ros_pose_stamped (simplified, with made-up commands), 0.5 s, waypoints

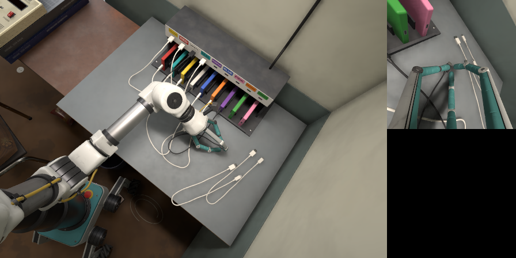R 426 -556 20, -8 -72 -69, -98 -7 18, 12, tips 0 -11 199, 11 6 200, -12 7 200. Base. Camera 180 -464 841, 32 3 -95, 33 -94 8
pose: {position: {x: 0.4262, y: -0.5564, z: 0.0203}, orientation: {x: 0.697, y: -0.601, z: 0.221, w: 0.323}}
gripper: {position: 0.0122}
thumb: {thumb_x: 0.0000, thumb_y: -0.0112, thumb_z: 0.1988}
index: {index_x: 0.0115, index_y: 0.0063, index_z: 0.1995}
middle: {middle_x: -0.0115, middle_y: 0.0065, middle_z: 0.1995}
base: {forward: 0.0000, left: 0.0000, turn_left: 0.000}

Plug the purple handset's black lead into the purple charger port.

pose: {position: {x: 0.4284, y: -0.5582, z: 0.0173}, orientation: {x: 0.700, y: -0.595, z: 0.207, w: 0.337}}
gripper: {position: 0.0221}
thumb: {thumb_x: 0.0000, thumb_y: -0.0216, thumb_z: 0.2007}
index: {index_x: 0.0135, index_y: 0.0083, index_z: 0.1995}
middle: {middle_x: -0.0135, middle_y: 0.0075, middle_z: 0.1995}
